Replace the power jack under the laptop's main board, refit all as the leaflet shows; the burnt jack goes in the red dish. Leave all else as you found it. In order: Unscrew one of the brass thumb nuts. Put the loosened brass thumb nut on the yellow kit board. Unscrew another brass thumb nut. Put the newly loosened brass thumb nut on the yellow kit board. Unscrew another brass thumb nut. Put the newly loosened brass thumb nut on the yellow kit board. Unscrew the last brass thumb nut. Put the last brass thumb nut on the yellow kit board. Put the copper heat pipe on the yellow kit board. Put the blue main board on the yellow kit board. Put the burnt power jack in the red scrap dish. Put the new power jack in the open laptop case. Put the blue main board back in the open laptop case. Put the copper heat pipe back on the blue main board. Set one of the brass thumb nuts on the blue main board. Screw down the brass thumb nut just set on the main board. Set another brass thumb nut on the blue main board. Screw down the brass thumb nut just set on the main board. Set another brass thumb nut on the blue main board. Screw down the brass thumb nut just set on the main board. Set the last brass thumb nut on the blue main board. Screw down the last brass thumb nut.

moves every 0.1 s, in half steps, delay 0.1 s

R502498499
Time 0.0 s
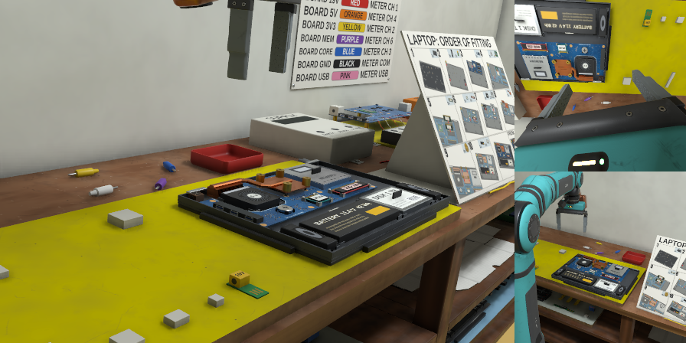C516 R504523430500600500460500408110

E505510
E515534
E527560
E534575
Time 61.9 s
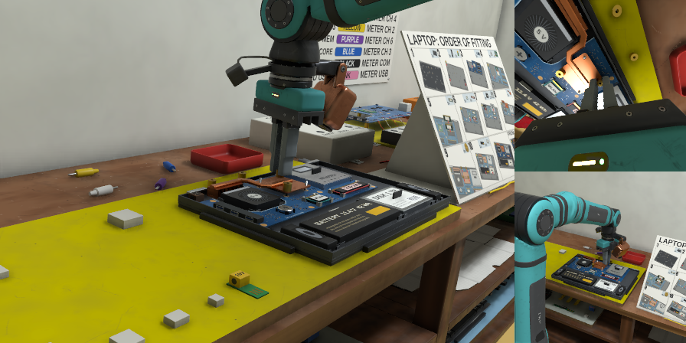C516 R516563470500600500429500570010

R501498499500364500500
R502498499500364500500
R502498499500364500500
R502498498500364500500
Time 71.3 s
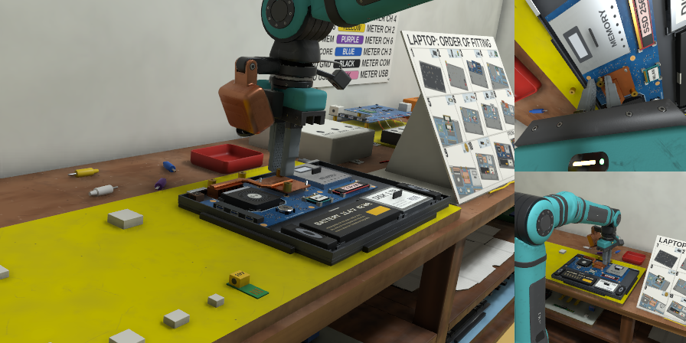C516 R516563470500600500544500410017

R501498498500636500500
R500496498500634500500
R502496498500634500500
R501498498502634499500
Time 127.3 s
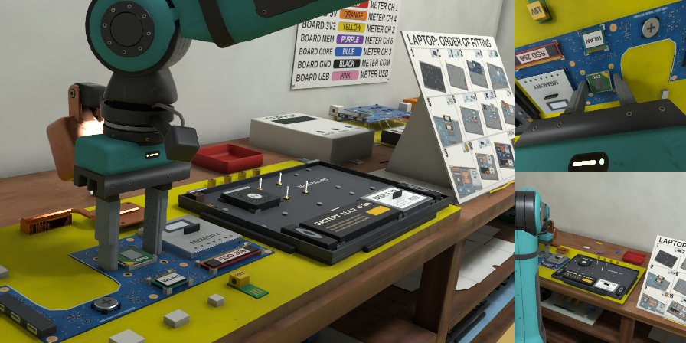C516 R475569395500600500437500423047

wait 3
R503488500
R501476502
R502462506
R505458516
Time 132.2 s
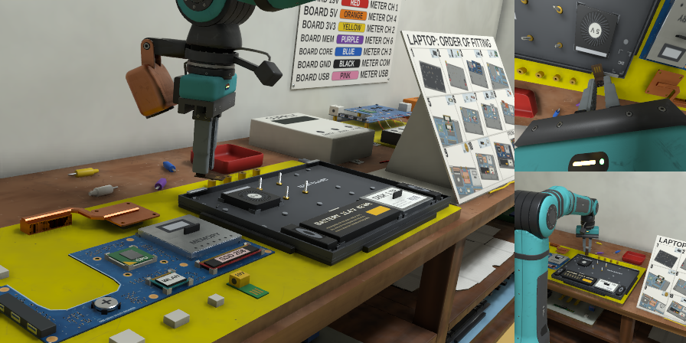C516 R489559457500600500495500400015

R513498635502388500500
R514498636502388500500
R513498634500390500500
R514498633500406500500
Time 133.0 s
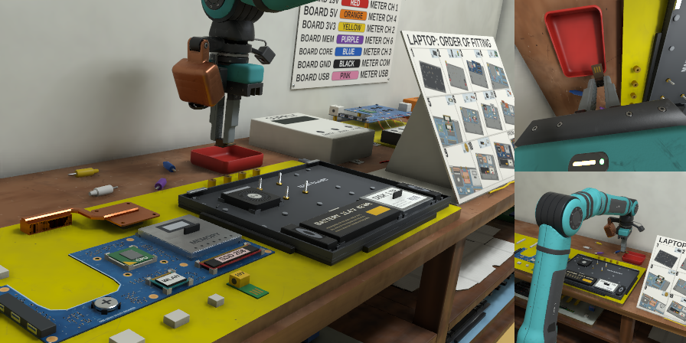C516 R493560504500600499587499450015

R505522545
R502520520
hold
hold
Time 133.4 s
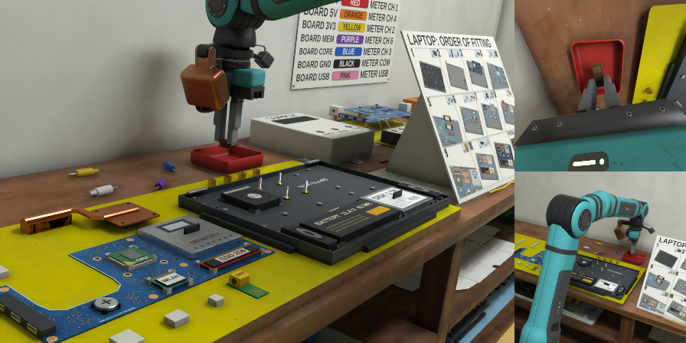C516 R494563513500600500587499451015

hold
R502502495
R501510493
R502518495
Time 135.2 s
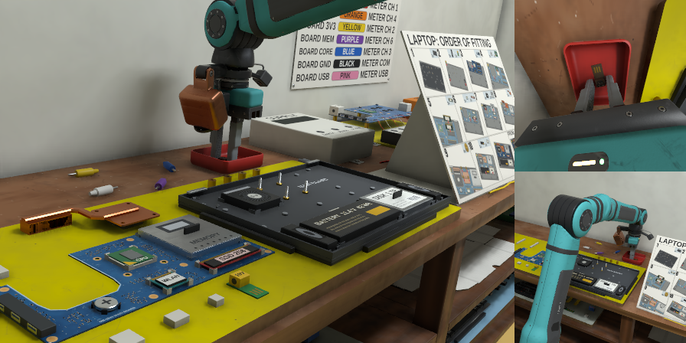C516 R493571512500600500587500451023

R501470497
R502468499
R502468499
R503468496
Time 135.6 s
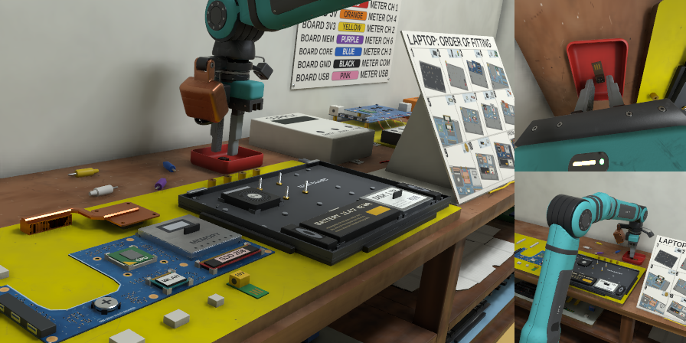C516 R494566512500600500587500451023

R502466487500508500500
R502468476500516500500
R503474450500530500500
R507482423500538500500
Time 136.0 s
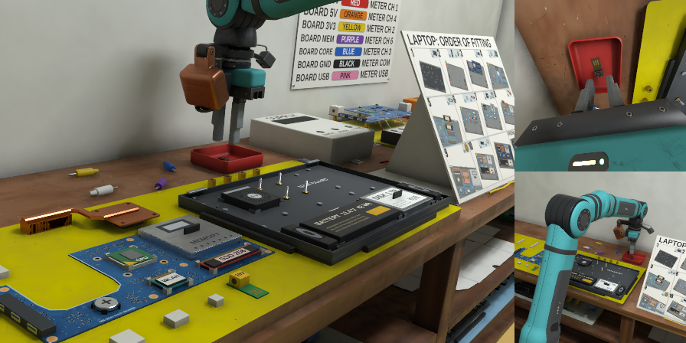C516 R494561508500600500583500444023

R510490397500544500500
R510494380500546500500
R511496372500546500500
R509498370500546500500
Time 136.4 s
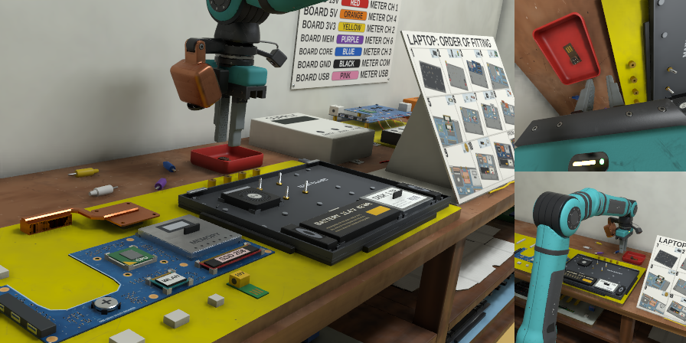C516 R495560489500600500564500423023

R512498370500546500500
R512498371500546500500
R511498371500546500500
R511498370499546502500
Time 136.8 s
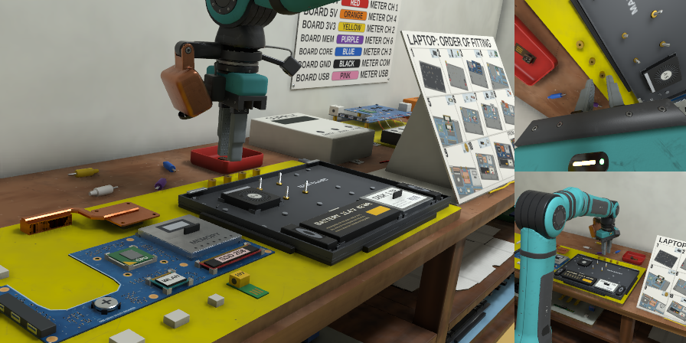C516 R497560469500600501543501410023

R511498370499548502500
R511496371497548501500
R510496370498546499500
R510498372498546500500
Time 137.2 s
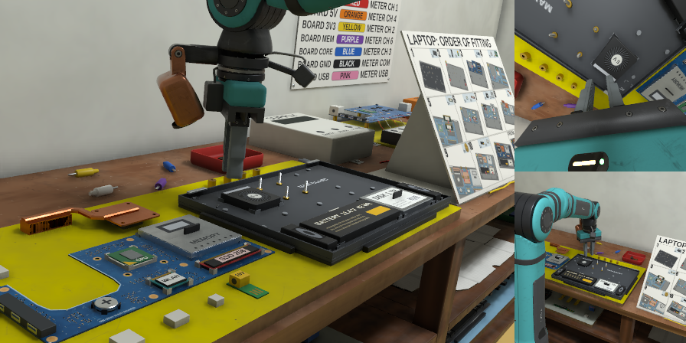C516 R499560443500600501511501401023

R511498370500546500500
R512498370500546502500
R512498370498546500500
R511498372498546500500
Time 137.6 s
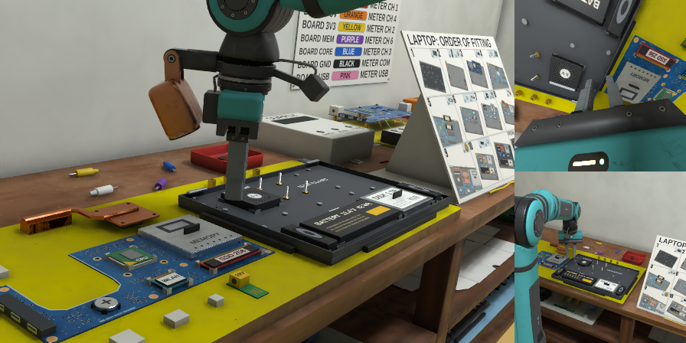C516 R500560423500600501487501401023

R511498372498546500500
R512498373498546500500
R510498381498548501500
R508500397498546501500
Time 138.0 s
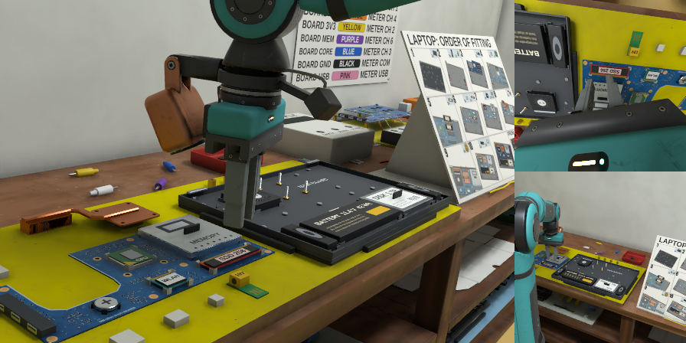C516 R502560400500600501459501409023

R507508423498538501500
R505514449498530501500
R504512473
R502506489500508500500
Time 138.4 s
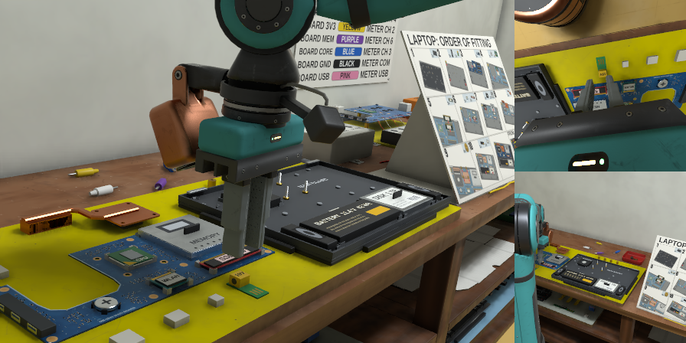C516 R503562387500600500439500420023

hold
hold
hold
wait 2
R501498502
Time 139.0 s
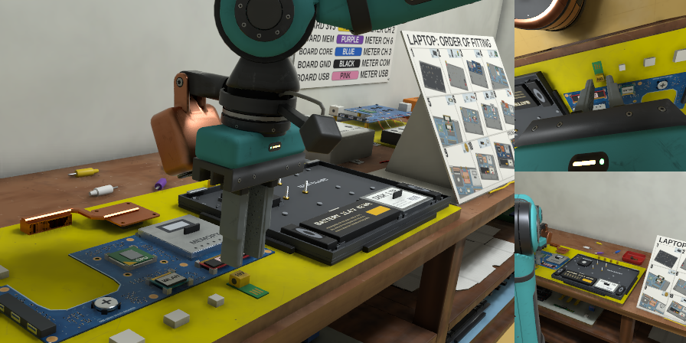C516 R503563387500600501438500421023

R502498503
hold
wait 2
R503506500
R503516500500502500500
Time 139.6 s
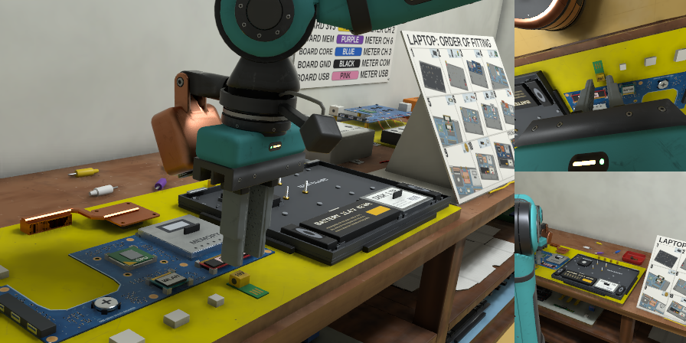C516 R503563387500600501438500421023

R501522502
R500522500
R502518499
R502512499
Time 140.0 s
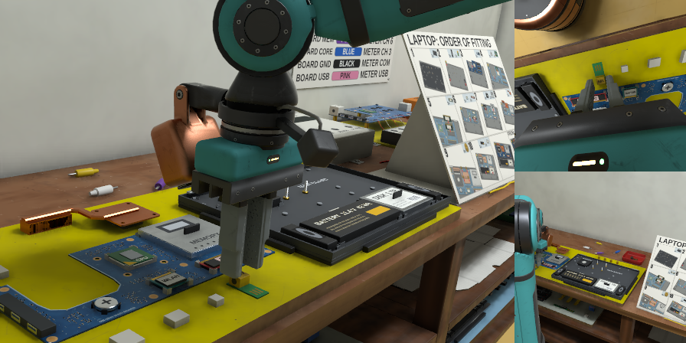C516 R503567387500600500437501422023

hold
hold
hold
R503498500498500501477
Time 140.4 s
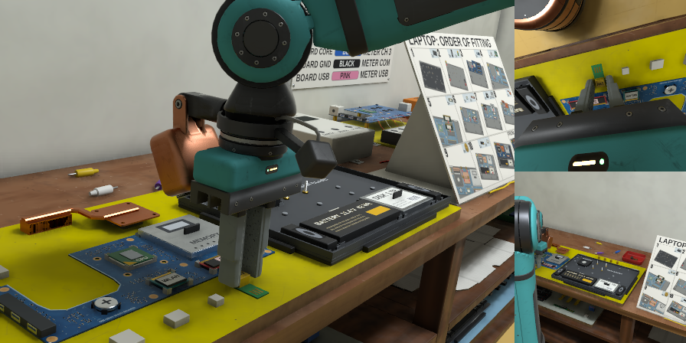C516 R503568387500600501437500422023

hold
hold
hold
hold
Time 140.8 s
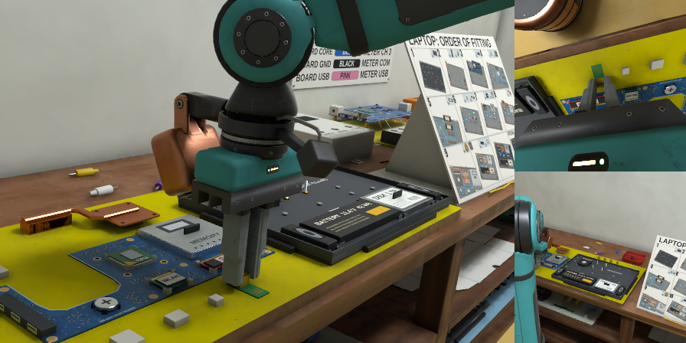C516 R503568387500600500437500422015

hold
R503490500
R503484500
R503478500
R500478500
R498472507
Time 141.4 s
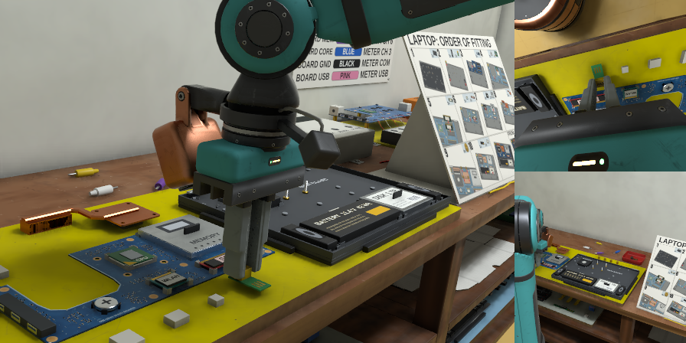C516 R503565387500600500437500422015

R495470519
R489472544
R482482571
R474490595
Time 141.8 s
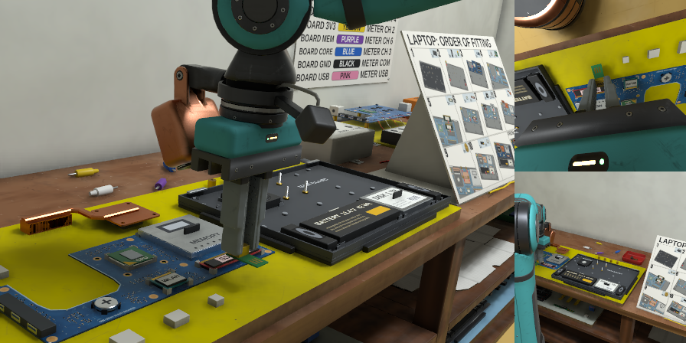C516 R501561396500600499437499422015

R471496611
R467496619
R467498622
R467498622
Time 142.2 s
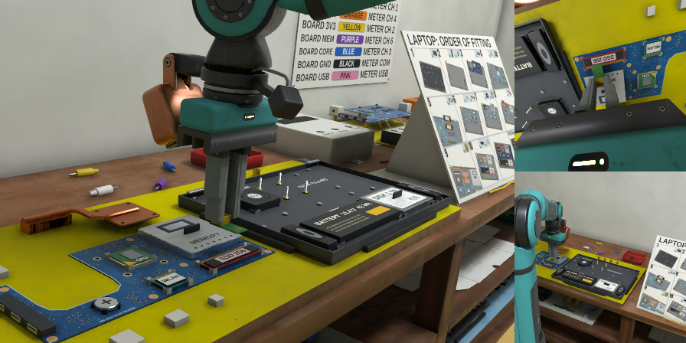C516 R495560414500600499437499422015

R468498620
R469498612
R474498598
R479502576
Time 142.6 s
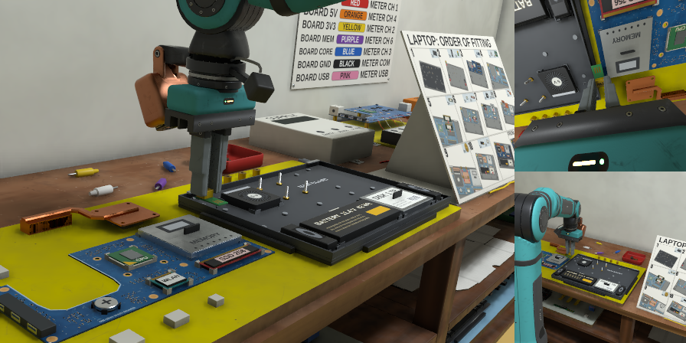C516 R490560434500600499437499422015

R487502554
R494502531
hold
R501500502500502500500
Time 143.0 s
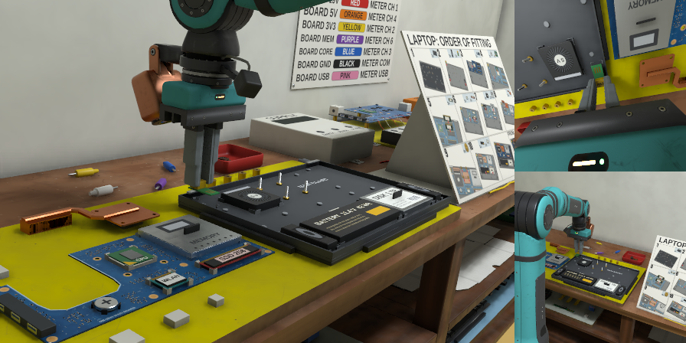C516 R488561441500600500438500422015

R502498499
hold
hold
R502500499
R500502497
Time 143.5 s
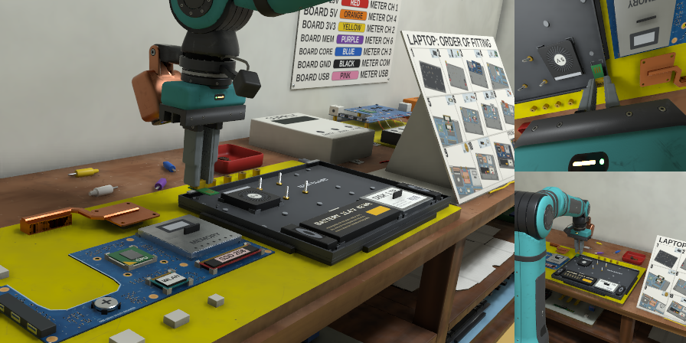C516 R488561441500600499437499423015

R500504497
R502506499
R502508499
R502510499
